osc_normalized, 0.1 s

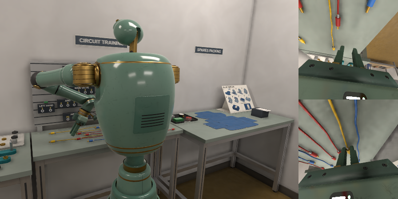R 483 -242 26, 1 -51 -86, 100 0 1, 12. L 316 256 67, 0 50 -86, -100 1 0, 26. Base. Camera -887 467 523, 84 -51 -20, -51 -86 5

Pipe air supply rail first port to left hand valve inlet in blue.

[0.002, -0.016, -0.025, -0.011, -0.002, 0.000, 0.53, 0.000, 0.000, 0.000, 0.000, 0.000, 0.000, 0.53, 0.000, 0.000, 0.000]
